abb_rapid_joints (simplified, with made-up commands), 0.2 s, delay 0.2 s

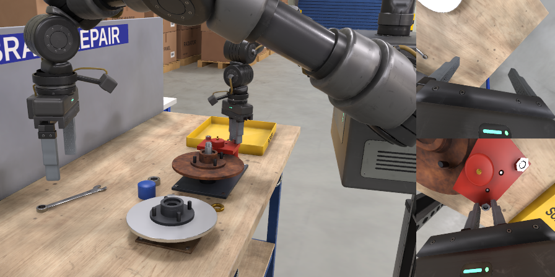R joints 114 57 -125 126 -71 2 -68, 410 -381 113, 0 0 -100, 69 -73 0, 25. L joints 123 23 -131 72 -74 37 149, 620 312 271, 0 0 -100, -27 96 0, 110. Torso joints 733. Base. Camera 234 946 544, 19 -93 -31, -98 -21 3
T_ROB_R: MoveAbsJ [114.1,57.1,-125.3,125.7,-70.8,2.2,-68.4], v10, fine, tool0;
T_ROB_R: g_MoveTo 24.8;
T_ROB_L: MoveAbsJ [122.7,23.0,-131.1,71.8,-74.0,36.7,149.0], v10, fine, tool0;
T_ROB_L: g_MoveTo 110.0;
Set_torso [733.1];
Set_base [0.0,0.0,0.0];

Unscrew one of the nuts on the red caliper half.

T_ROB_R: MoveAbsJ [113.6,57.5,-124.6,125.6,-71.0,2.1,-15.7], v20, fine, tool0;
T_ROB_L: MoveAbsJ [122.6,23.0,-131.0,71.8,-73.9,36.6,149.0], v10, fine, tool0;
Set_base [0.1,0.0,0.0];
